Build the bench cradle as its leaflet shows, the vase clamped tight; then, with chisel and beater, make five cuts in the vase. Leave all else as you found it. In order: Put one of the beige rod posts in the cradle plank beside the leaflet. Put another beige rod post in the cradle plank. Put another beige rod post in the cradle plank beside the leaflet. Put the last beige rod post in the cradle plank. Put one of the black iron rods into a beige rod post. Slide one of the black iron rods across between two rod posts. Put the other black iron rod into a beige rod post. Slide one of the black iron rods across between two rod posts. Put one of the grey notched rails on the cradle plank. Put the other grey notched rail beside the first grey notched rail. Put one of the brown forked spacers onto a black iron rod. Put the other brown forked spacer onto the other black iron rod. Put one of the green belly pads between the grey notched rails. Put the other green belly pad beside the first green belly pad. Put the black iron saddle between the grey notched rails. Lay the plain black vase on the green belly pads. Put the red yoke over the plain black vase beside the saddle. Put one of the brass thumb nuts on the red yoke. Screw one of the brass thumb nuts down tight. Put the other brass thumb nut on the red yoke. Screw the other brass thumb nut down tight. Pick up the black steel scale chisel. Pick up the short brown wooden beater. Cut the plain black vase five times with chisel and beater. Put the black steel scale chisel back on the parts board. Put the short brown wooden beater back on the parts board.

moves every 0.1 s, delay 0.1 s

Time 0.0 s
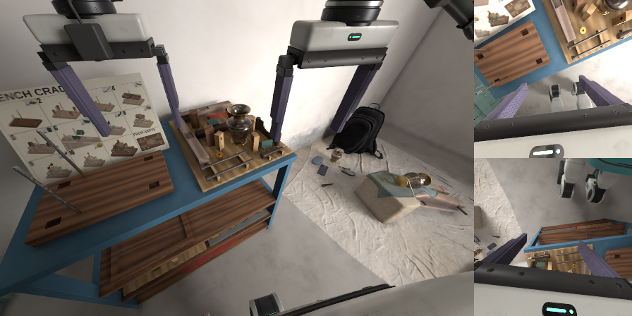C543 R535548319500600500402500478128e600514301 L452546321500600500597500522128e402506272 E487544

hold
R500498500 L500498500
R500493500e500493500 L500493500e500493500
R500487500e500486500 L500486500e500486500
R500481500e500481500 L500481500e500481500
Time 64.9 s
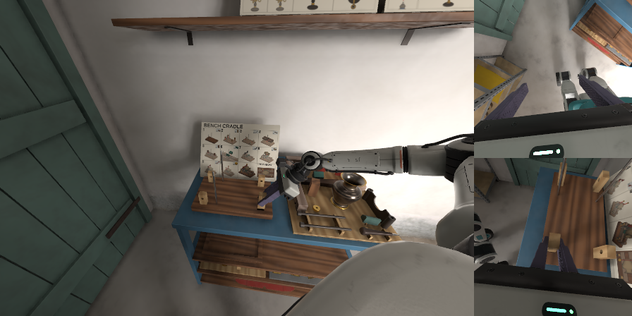C535 R524631359443582507513500599022e611543309 L420566246500600500584500554128e377518188 E467535

R500507500
R500507500
R500507500
R500508500
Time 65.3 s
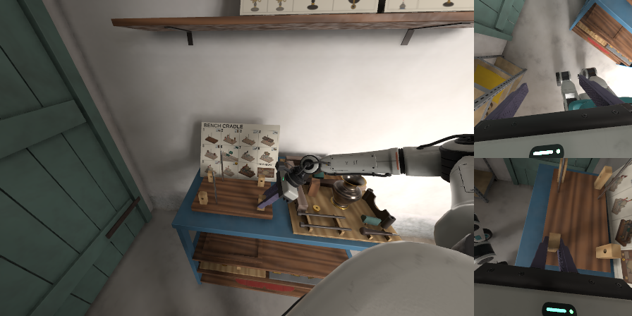C535 R524635359443582508513500599022e611543309 L420566246500600500584500554128e377518188 E467535

R500509500
R500508500
R500504500
hold
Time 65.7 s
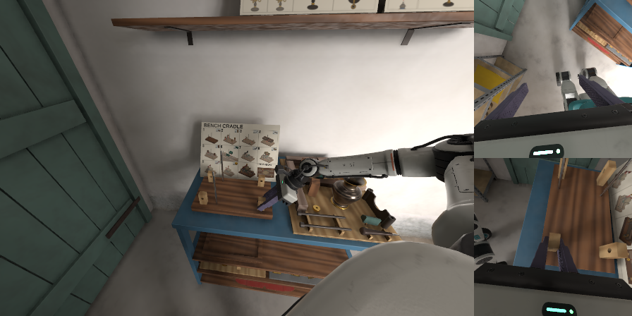C535 R524638359443582507513500599022e609544311 L420566246500600500584500554128e377518188 E467535

hold
R500501500500500500514
R500500500500500500511
R500499500
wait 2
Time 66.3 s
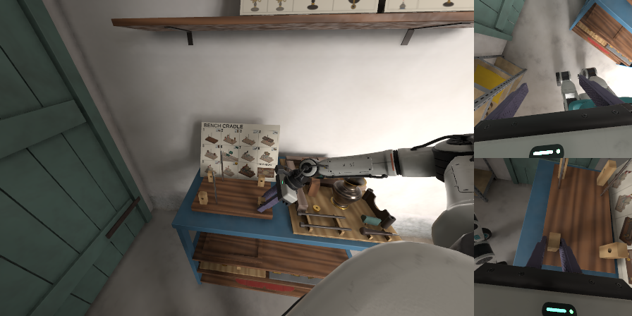C535 R524638359444582507513500599033e609544311 L420566246500600500584500554128e377518188 E467535

R500500500
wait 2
R500488500
R500474500
R500461500
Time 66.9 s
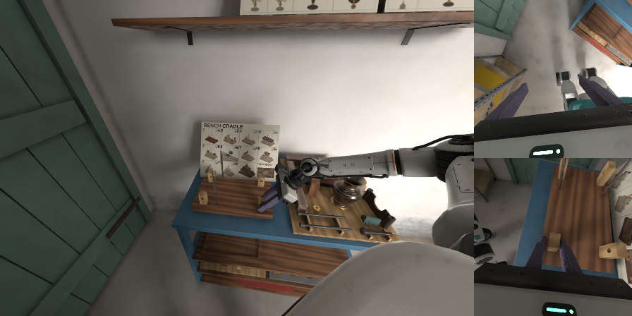C535 R524636359443582507513500599033e610543310 L420566246500600500584500554128e377518188 E467535

R501455500499502499497
R505464501499509499500
R510478501499518499500
R514492501499525499500
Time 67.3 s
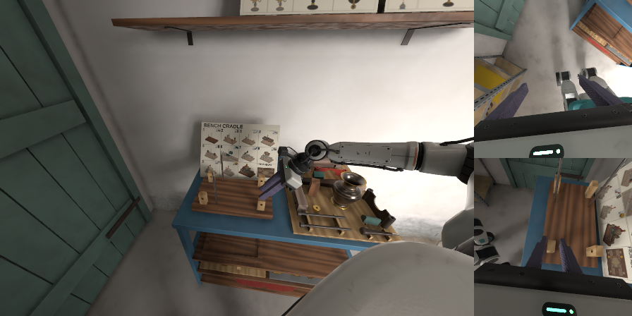C535 R525619359445583511519500598033e615541304 L420566246500600500584500554128e377518188 E467535

R517501502499529498493
R518505502499531498500e508504486 Le500500501
R518505503499531499500
R518504503498531499500
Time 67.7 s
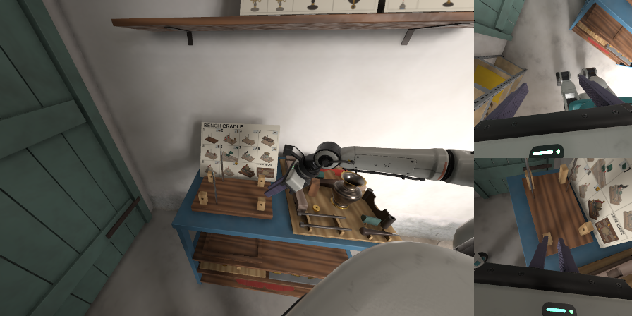C535 R531617360454584528553500585025e620542296 L420566246500600500584500554128e377518188 E467535

R519506502497532499500
R519505503498532499500
R519505503498531499497
R519505503498531499500
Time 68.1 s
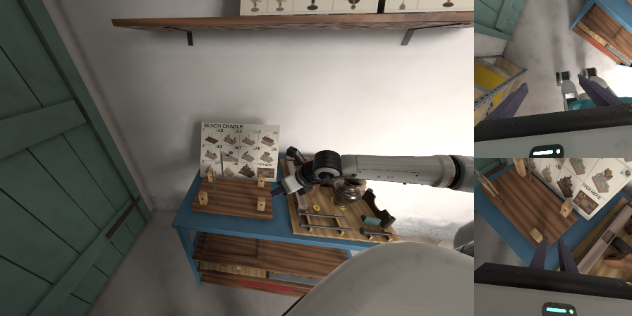C535 R540620361476586545589501545025e620542296 L420566246500600500584500554128e377518188 E467535

R520505502498531499500
R520505500498531500500
R520505498498531500500
R520505497498531500500
